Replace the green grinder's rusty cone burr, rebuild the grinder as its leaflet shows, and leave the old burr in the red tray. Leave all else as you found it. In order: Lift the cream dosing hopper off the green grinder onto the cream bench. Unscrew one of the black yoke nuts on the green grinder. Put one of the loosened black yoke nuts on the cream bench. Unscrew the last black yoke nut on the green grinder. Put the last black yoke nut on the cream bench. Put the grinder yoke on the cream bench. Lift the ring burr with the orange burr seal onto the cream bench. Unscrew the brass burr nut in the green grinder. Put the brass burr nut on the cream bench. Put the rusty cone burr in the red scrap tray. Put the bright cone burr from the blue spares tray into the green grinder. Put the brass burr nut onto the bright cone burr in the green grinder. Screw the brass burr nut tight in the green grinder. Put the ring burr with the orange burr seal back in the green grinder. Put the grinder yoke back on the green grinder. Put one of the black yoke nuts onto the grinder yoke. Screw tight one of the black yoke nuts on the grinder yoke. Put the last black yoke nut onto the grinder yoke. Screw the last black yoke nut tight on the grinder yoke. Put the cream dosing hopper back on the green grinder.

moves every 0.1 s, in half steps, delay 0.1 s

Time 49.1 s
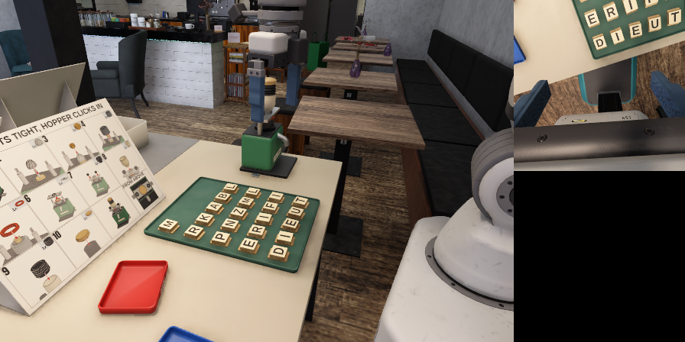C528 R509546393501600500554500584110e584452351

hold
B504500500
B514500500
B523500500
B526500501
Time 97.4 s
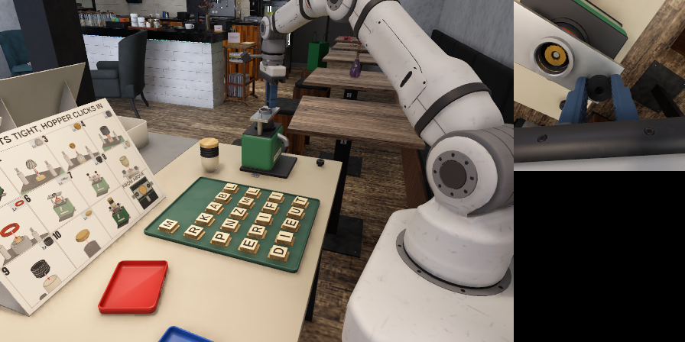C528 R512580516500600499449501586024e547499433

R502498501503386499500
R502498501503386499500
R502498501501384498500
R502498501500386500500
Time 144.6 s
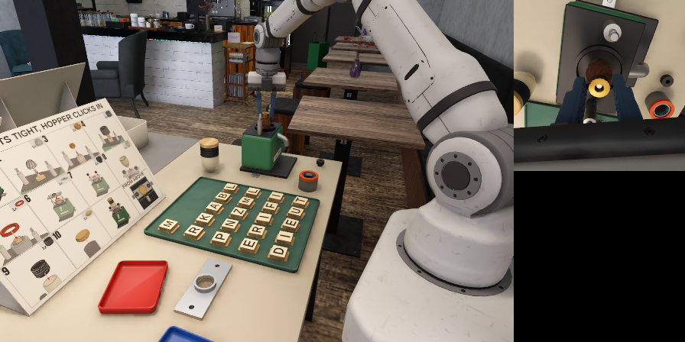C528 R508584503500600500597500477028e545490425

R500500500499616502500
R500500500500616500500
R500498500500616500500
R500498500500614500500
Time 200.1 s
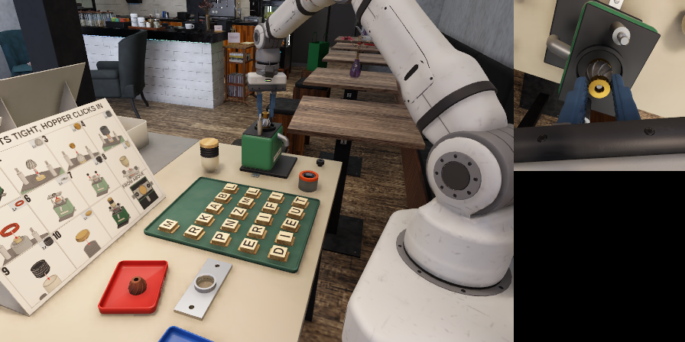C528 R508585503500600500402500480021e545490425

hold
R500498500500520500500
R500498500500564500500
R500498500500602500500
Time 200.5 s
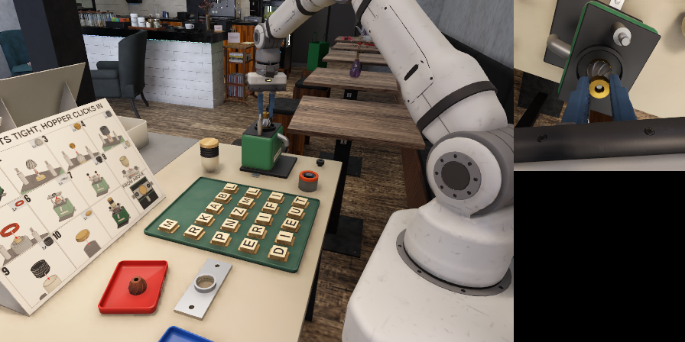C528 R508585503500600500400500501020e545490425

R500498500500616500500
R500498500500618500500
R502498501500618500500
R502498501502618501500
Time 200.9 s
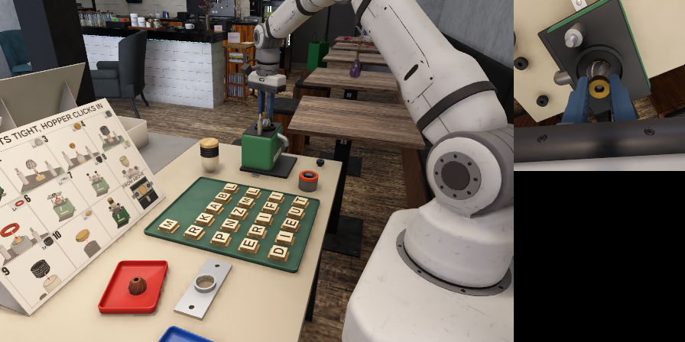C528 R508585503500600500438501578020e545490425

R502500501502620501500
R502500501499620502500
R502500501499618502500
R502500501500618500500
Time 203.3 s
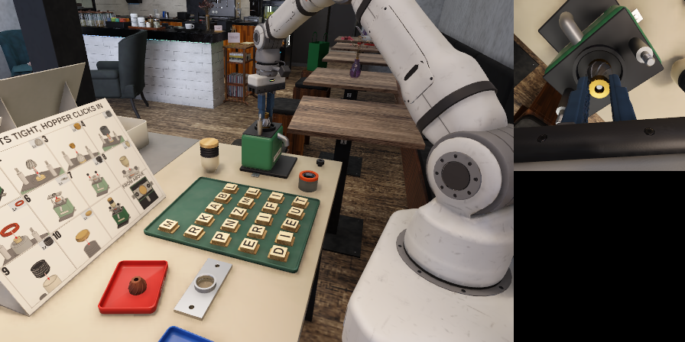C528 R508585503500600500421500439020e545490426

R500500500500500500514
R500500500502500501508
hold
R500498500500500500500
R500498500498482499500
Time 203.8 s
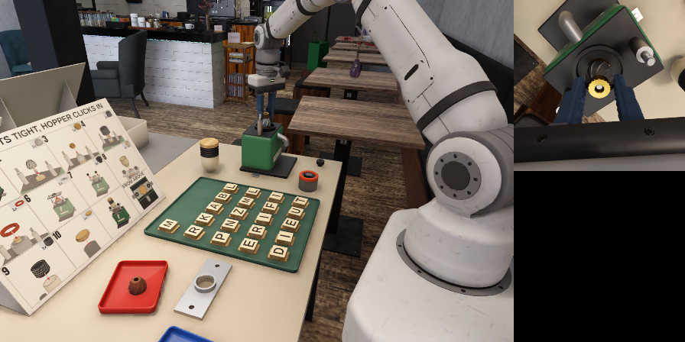C528 R508585503500600500421500439028e545490425

R500500500500438500500
R500500500500400500500
R502498501500386500500
R500500500500386500500
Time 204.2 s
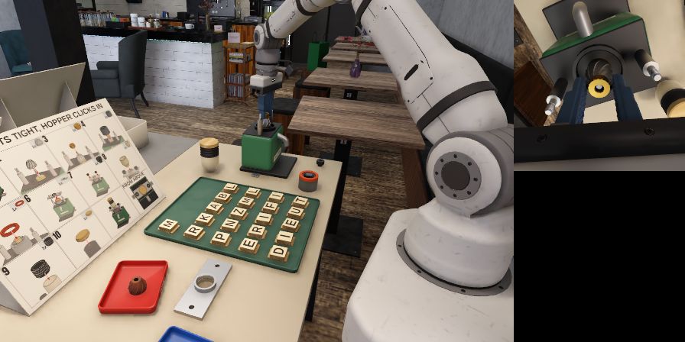C528 R508585503500600500463500407028e545490426

R500500500500386500500
R500500500501386498500
R500500500501386498500
R501498498500384500500
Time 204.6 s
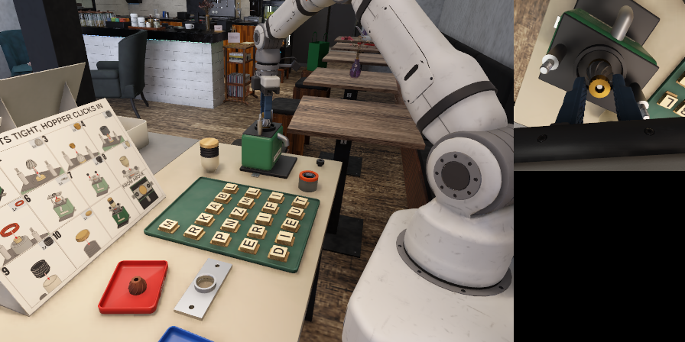C528 R508585503500600500546500411028e545490425

R501498498500384500500
R502500501500386500500
R500500500500386500500
R500500500501386498500
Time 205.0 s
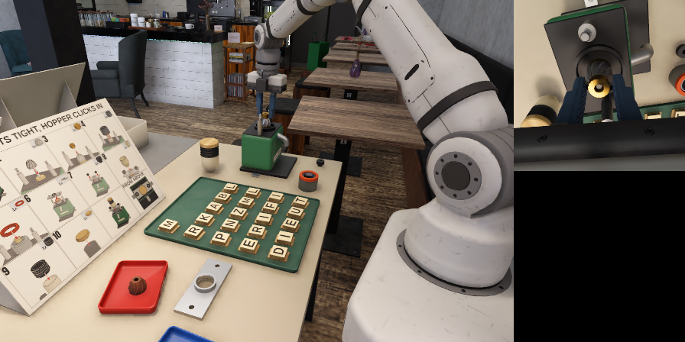C528 R508585503500600500598500478028e545490425

R500500500501386498500
R500500500498384499500
R500500500498384499500
R500500500500386500500
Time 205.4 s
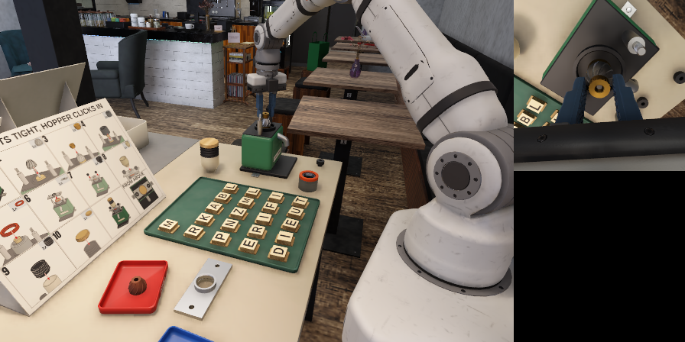C528 R508585503500600499579500561028e545490426

R501498498503386499500
R500498500503386499500
R500498500500386500500
R500502500498386499500
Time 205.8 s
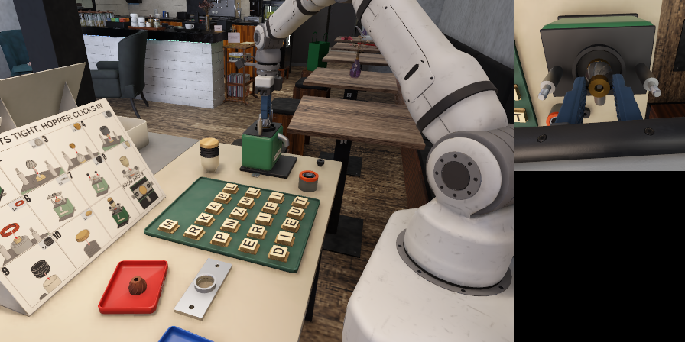C528 R508585503500600500505500600028e545490425

R500500500501386498500
R500498500501384498500
R501498498500384500500
R502500501500404500482
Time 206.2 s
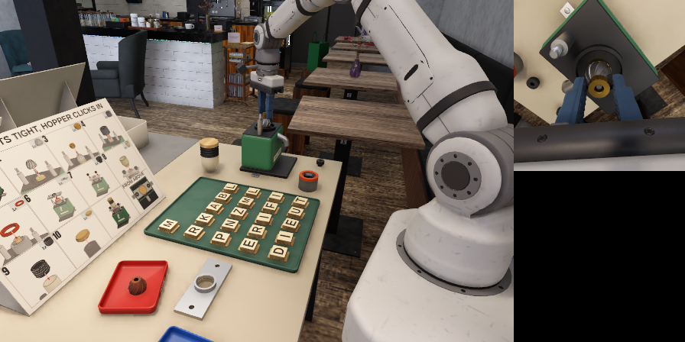C528 R508585503500600500427500568028e545490425

R502500501500448500500
hold
hold
R501500498500518500500
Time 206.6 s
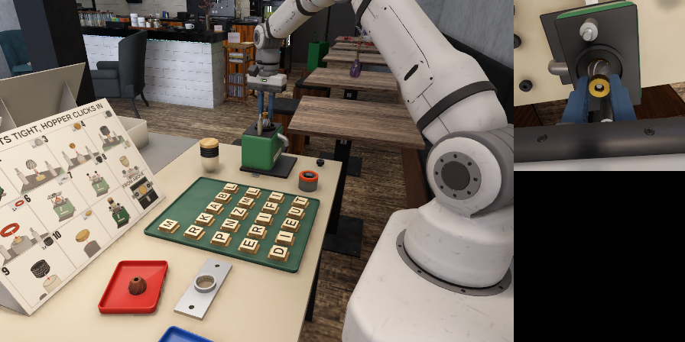C528 R508585503500600500408500540020e545490426

R500500500500564500500
R500500500500602500500
R500500500499616502500
R500500500501618503500
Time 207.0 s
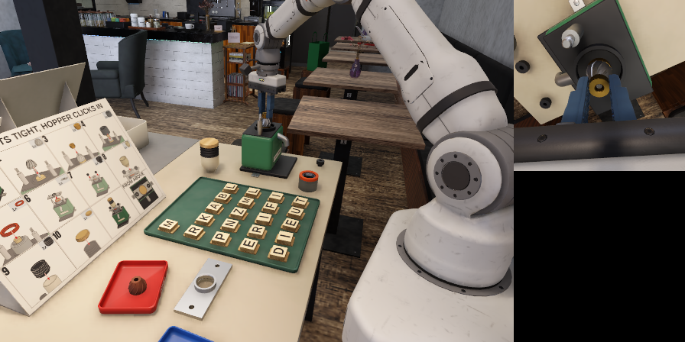C528 R508585503500600500442500581020e545490426

R500500500500618500500
R500500500500618500500
R500500500500618500500
R500500500500618500500
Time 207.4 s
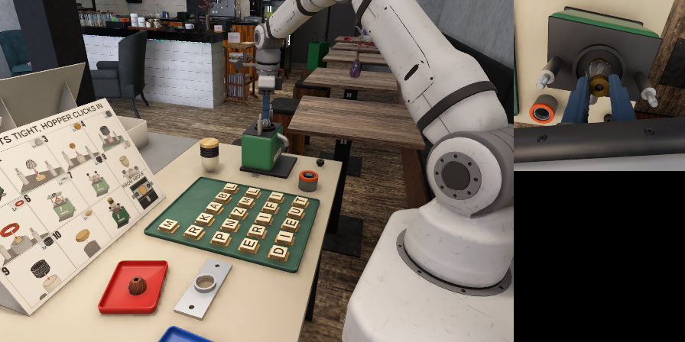C528 R508585503500600500527500596020e545490425

R500500500500616500500
R500500500502616501500
R499500502502618501500
R499500502499618502500
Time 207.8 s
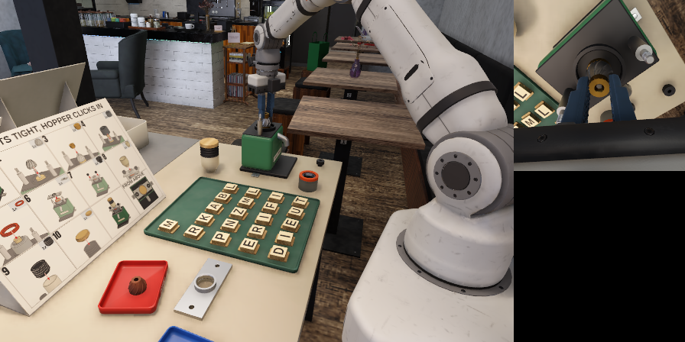C528 R508585503500600500592500540020e545490425

R499500502499618502500
R500500500501618503500
R502500501502618501500
R502500501500616500500
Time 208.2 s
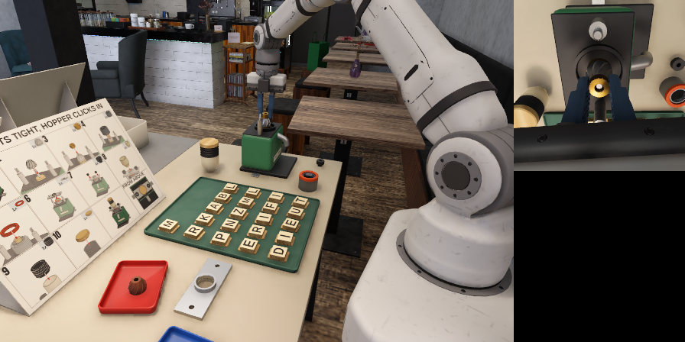C528 R508585503500600500589500454020e545490425

R502500501499616502500
R502500501501618503500
R502500501500618500500
R502500501500608500500
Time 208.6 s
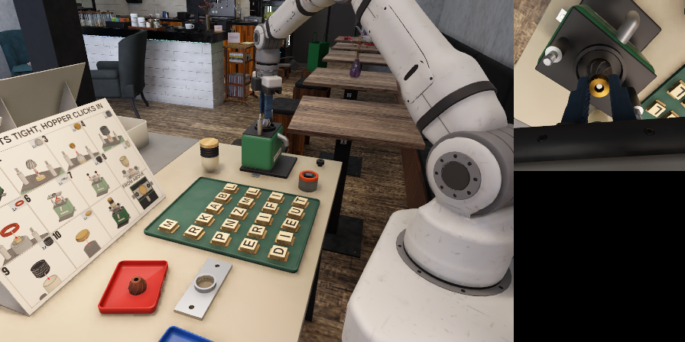C528 R508585503500600500520500402020e545490426

R502500501500584500500
R502500501500564500500
R502500501500558500500
R503500499500548500500
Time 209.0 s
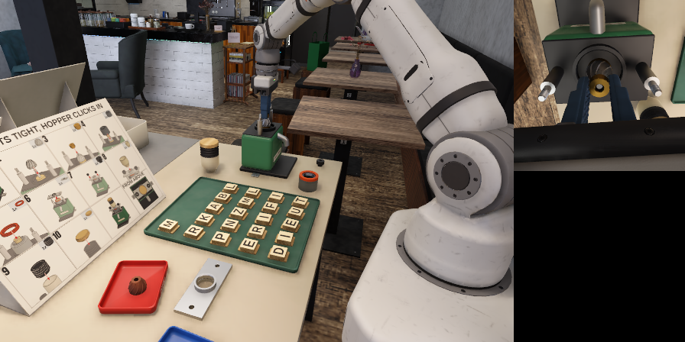C528 R508585503500600500462500408020e545491426

R502500501500526500500
R500500500500510500500
hold
hold
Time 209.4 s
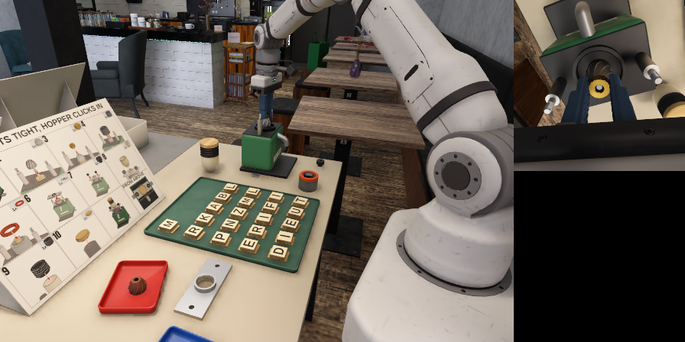C528 R508585503500600499447500415021e545490426

R500500500502502501517
hold
R500500500500500500500
hold
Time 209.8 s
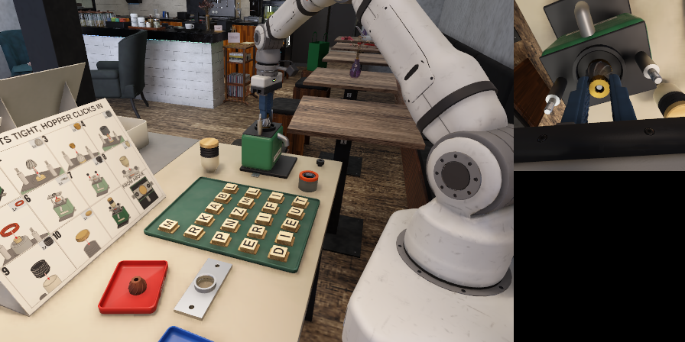C528 R508585503500600500447500415029e545490425

hold
hold
R500492500
R500478500
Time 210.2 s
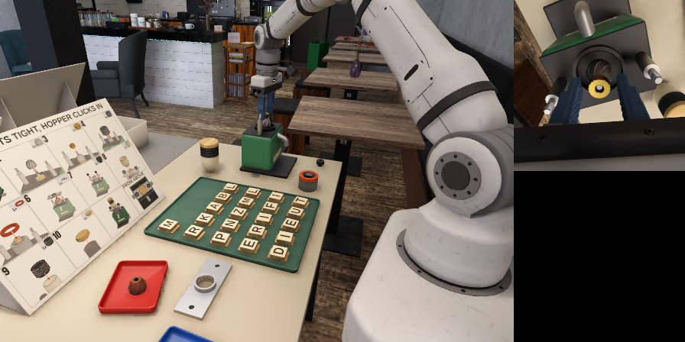C528 R508585503500600500447500415038e545490425

R504462495500494500500
R510452487500478500500
R520458476500458500537
R530478465500434500500
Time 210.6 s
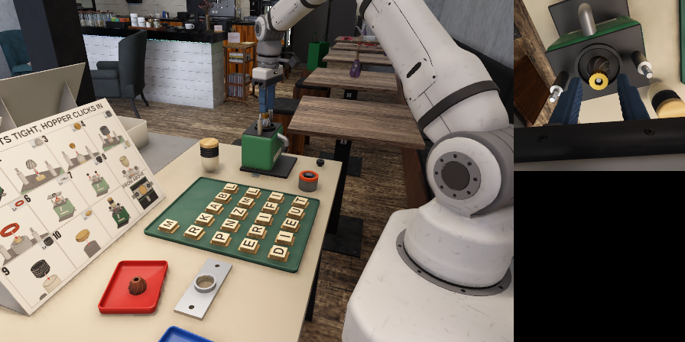C528 R510577501500600500457500410038e548485421

R536500457501416498500
R537512455501412498500
R537518455498412499500
R539524454498412499500
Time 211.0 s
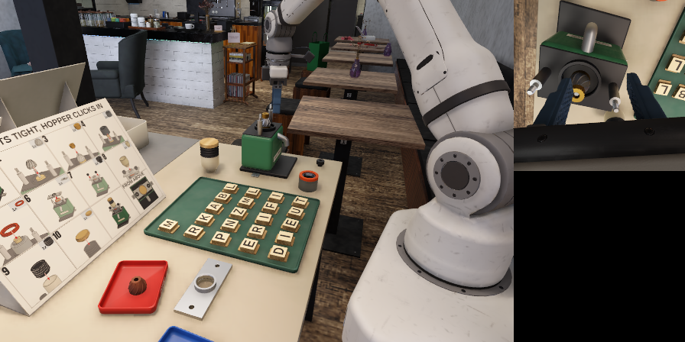C528 R517577492500600501517501401067e552477415

R539532454500410500500
R537536453500410500500
R537540455501412498500
R538546456501412498500
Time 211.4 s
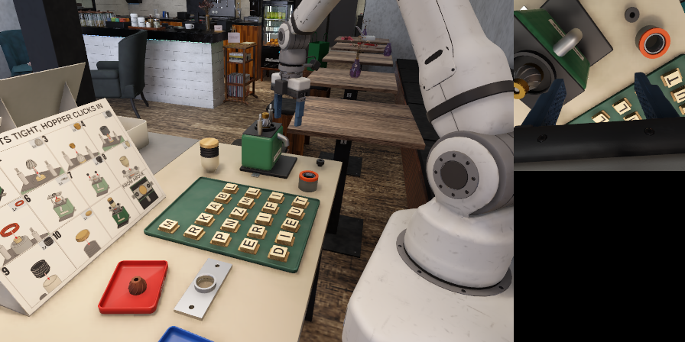C528 R526584482500600500575501434075e556472411

R538552456498412499500
R537560455498412499500
R536564457501414498500
R536564457501418498500
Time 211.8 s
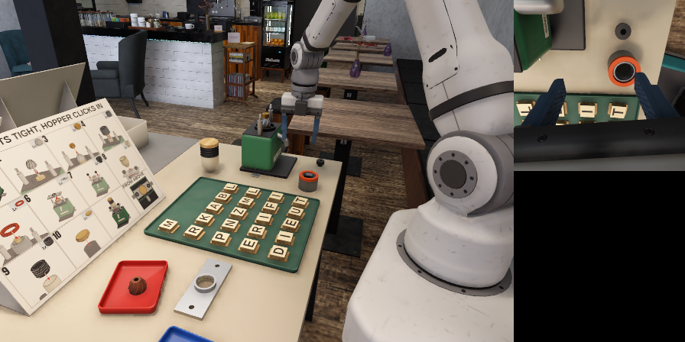C528 R534597472500600500600500495075e558472411

R530556463500430500500
R521542474500448500500
R514524484500468500500
R506510492498486499500
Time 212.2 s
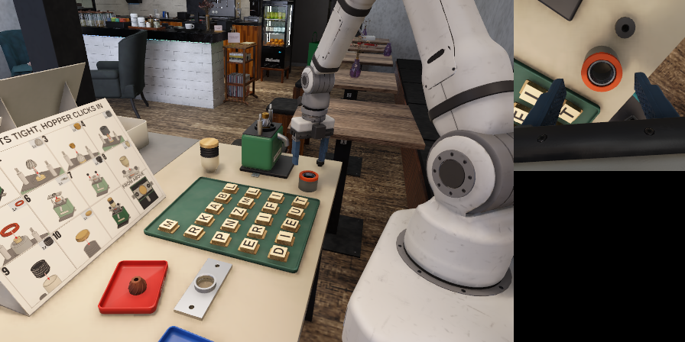C528 R540607465499600500591500541075e559474413

hold
hold
hold
R500514500
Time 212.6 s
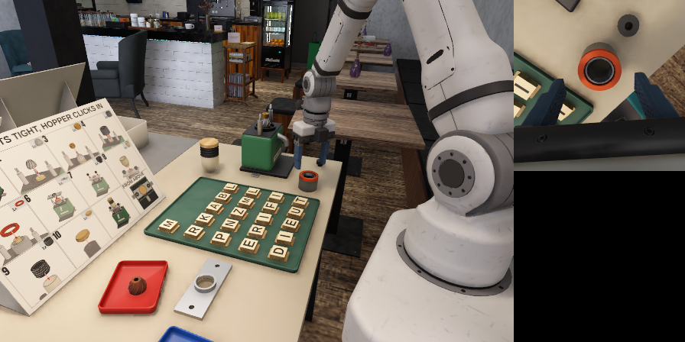C528 R540608465500600500590500544075e559474413

R500532500
R499550502
R499556502
R500550500
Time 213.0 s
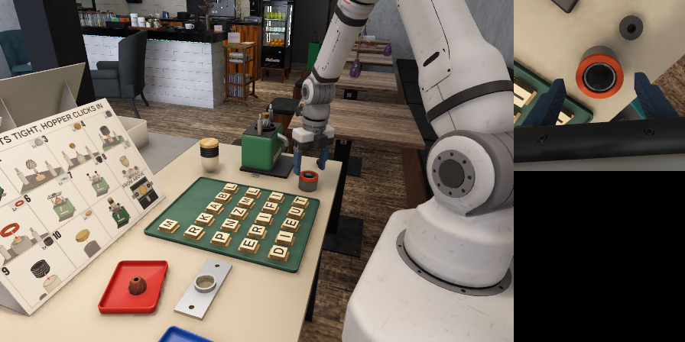C528 R540616465500600499590500543075e556480420

R500536500
R501518498
hold
hold
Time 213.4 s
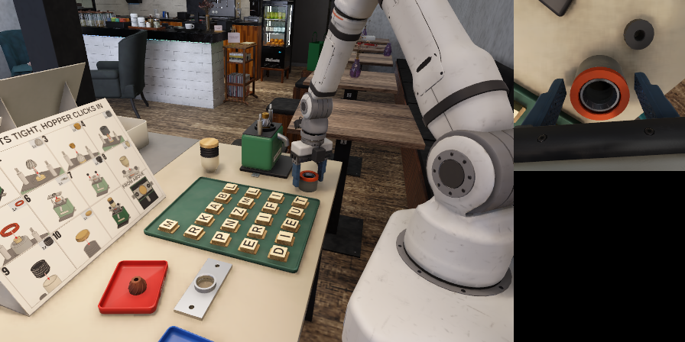C528 R540623465500600500590500543075e555483422

R500498500502500501470
hold
R500500500
hold
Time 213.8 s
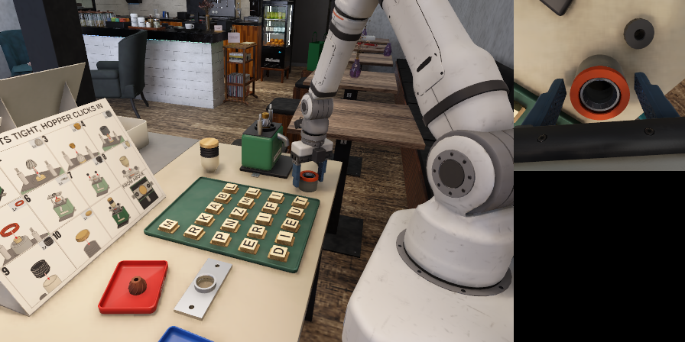C528 R540623465499600500590500543070e555482422

hold
hold
hold
hold
R500482500
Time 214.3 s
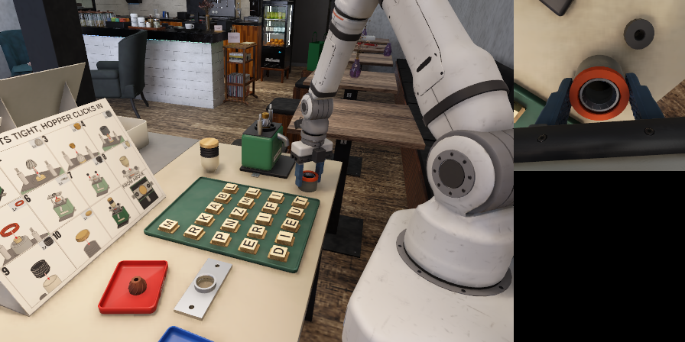C528 R540623465499600500590500543056e555482422

R499464502
R492438512
R483420523
R471412533
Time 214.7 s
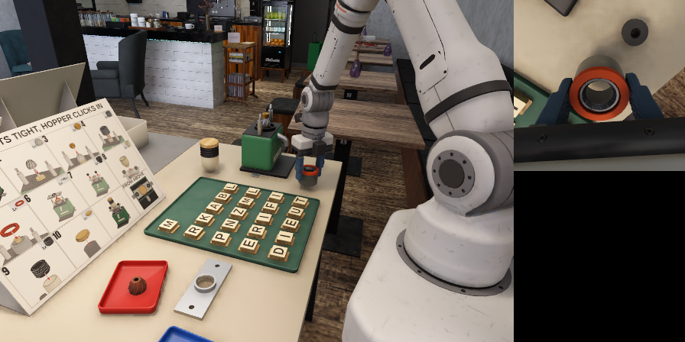C528 R539613467499600500590500543056e557477416

R465414541
R461416546
R460418547
R460418547
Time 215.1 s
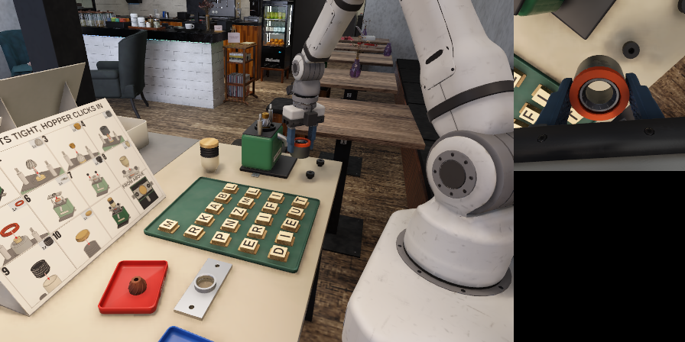C528 R531595476500600500590500544056e556473412

R459420549500500500500
R457424553
R454428556
R450440560
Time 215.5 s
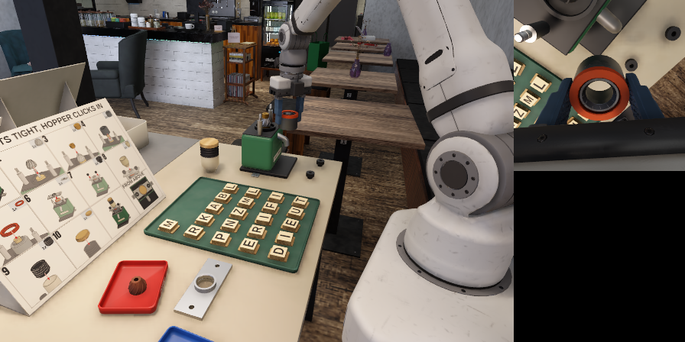C528 R522579487500600500590500544056e554475413

R448458564
R449490562
R456518552
R474536532
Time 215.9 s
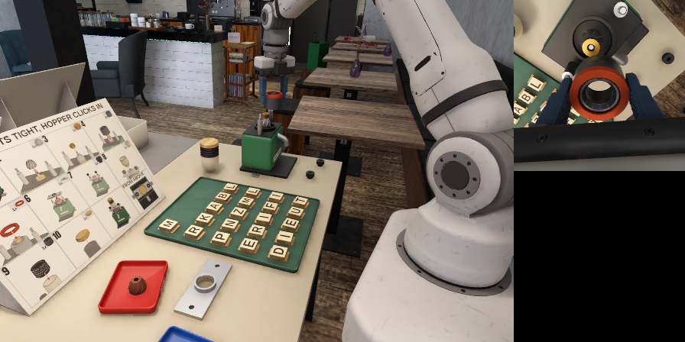C528 R510573500500600500590500544056e547485422

R490540511
R500536500
R501526498
R503514499
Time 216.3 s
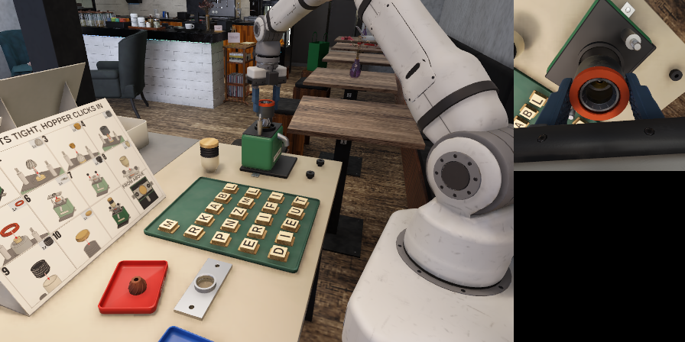C528 R508582503500600500590500544056e546489425

hold
hold
R500496500
R500498500
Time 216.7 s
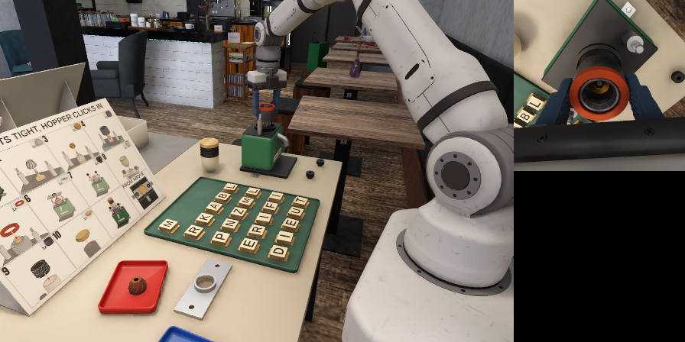C528 R508583503500600500590500544056e546489425

R501500498
R501504498
R501506498
R500508500
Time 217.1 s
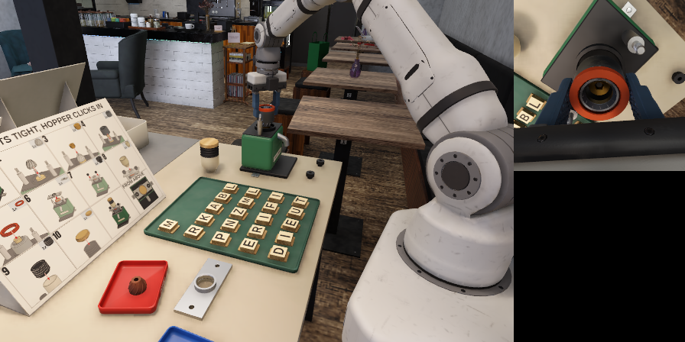C528 R508584503500600500590500544056e545490425

R500508500
R501506498
R501506498
R501506498
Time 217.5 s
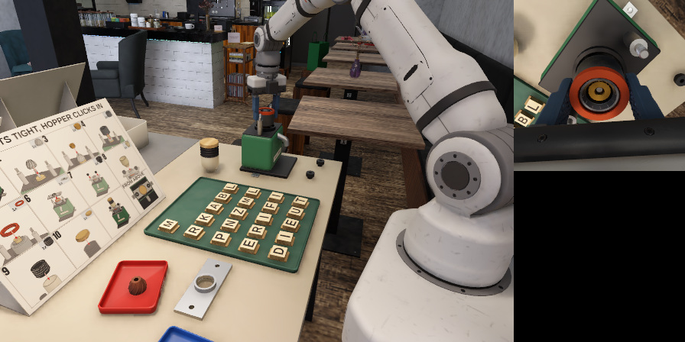C528 R508587503500600500590500544056e545491426

R500508500
R500508500
R500506500
R501506498
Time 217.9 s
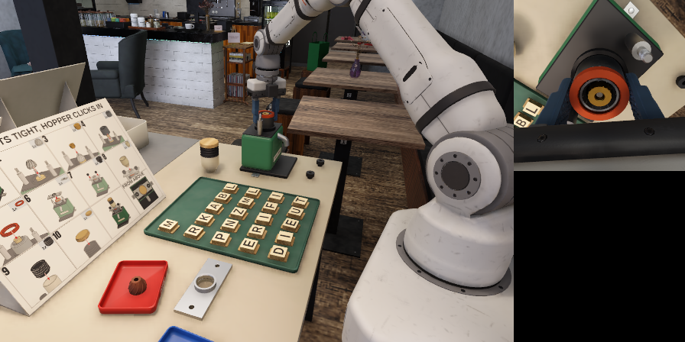C528 R508589503500600500590500544056e545492426

R501508498
R501508498
R500508500
R500512500
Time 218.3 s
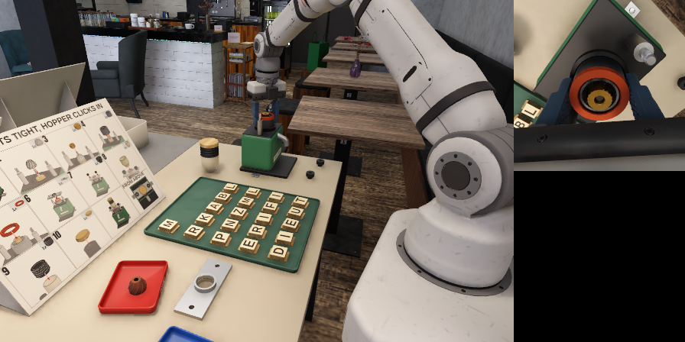C528 R508590503500600500590500544056e545492427

R500498500
hold
hold
hold
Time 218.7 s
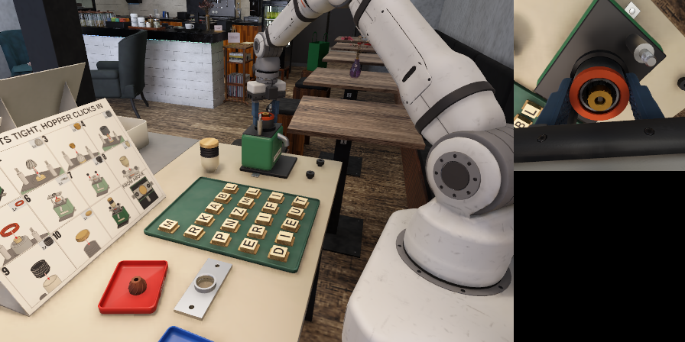C528 R508590503500600500590500544056e545492427

hold
hold
R500500500500500500518
hold
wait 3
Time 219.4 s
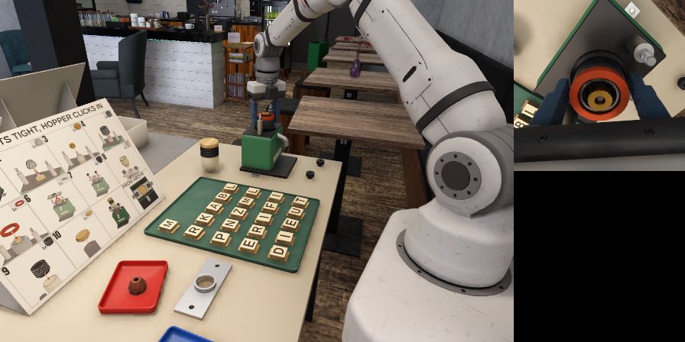C528 R508591503500600500590500544073e545492427

hold
R503496499
R503482499
R501464498
